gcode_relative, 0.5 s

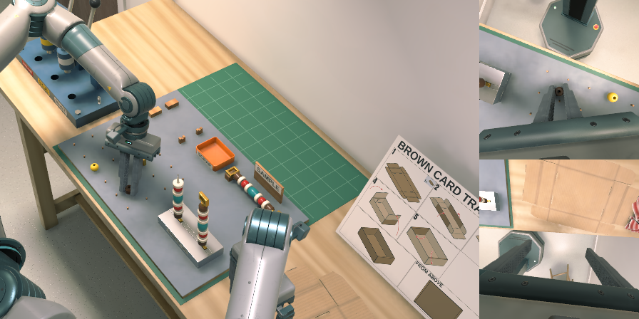R 463 -440 272, 0 0 -100, 0 -100 0, 128. L 486 146 31, -22 -15 -97, -57 82 0, 20. Base. Camera -8 -986 1480, 40 54 -74, 84 -54 5

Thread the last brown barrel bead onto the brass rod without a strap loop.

T2 G91 G1 X1.4 Y-3.1 Z48.9 A0.0 B0.0 C0.0 S0.2
